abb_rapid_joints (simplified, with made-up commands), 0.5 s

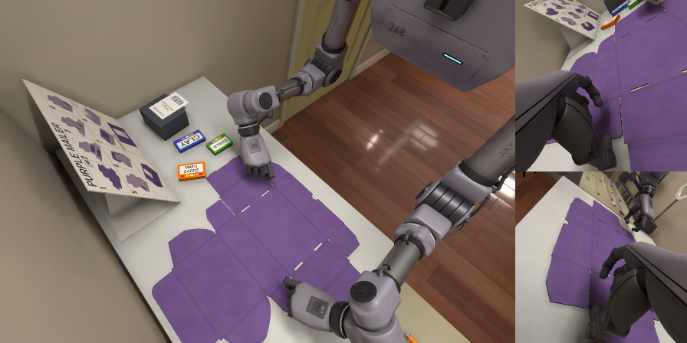R joints -13 5 118 45 -86 -64, 336 -171 22, 4 10 -99, 34 94 10, 26, tips 15 18 108, 23 74 109, 5 43 75, -11 40 66, -27 38 60. L joints 17 3 84 43 -85 -69, 511 170 23, 4 -10 -99, -33 94 -11, 26, tips 15 -18 108, 23 -75 109, 5 -44 74, -11 -40 66, -27 -38 59. Torso joints 556. Base. Camera 663 133 746, -38 -37 -85, -75 67 4
T_ROB_R: MoveAbsJ [-13.4,5.5,117.6,44.6,-85.6,-64.1], v10, fine, tool0;
T_ROB_R: g_MoveTo 25.9;
T_ROB_R: Set_thumb [15.5,18.0,108.3];
T_ROB_R: Set_index [23.4,74.4,109.2];
T_ROB_R: Set_middle [5.0,43.5,74.5];
T_ROB_R: Set_ring [-11.3,39.9,66.3];
T_ROB_R: Set_little [-27.0,37.7,59.9];
T_ROB_L: MoveAbsJ [16.8,3.1,84.0,43.3,-85.2,-68.7], v10, fine, tool0;
T_ROB_L: g_MoveTo 25.9;
T_ROB_L: Set_thumb [15.2,-18.3,108.4];
T_ROB_L: Set_index [23.5,-74.8,109.4];
T_ROB_L: Set_middle [5.0,-43.5,74.0];
T_ROB_L: Set_ring [-11.3,-40.2,65.9];
T_ROB_L: Set_little [-27.1,-37.7,59.4];
Set_torso [556.1];
Set_base [0.0,0.0,0.0];

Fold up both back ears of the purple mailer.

T_ROB_R: MoveAbsJ [6.7,4.4,96.8,45.8,-90.1,-70.2], v300, fine, tool0;
T_ROB_R: Set_thumb [15.6,18.0,108.3];
T_ROB_R: Set_index [23.4,74.6,109.0];
T_ROB_R: Set_middle [5.0,42.9,74.2];
T_ROB_R: Set_ring [-11.3,39.7,66.1];
T_ROB_R: Set_little [-26.9,37.7,59.3];
T_ROB_L: MoveAbsJ [22.2,3.4,75.3,45.2,-88.1,-77.0], v80, fine, tool0;
T_ROB_L: Set_thumb [15.3,-18.2,108.4];
T_ROB_L: Set_index [23.4,-75.0,109.5];
T_ROB_L: Set_middle [5.0,-43.5,73.4];
T_ROB_L: Set_ring [-11.4,-39.5,66.0];
T_ROB_L: Set_little [-27.1,-37.0,59.5];
Set_base [-0.1,-0.2,0.0];
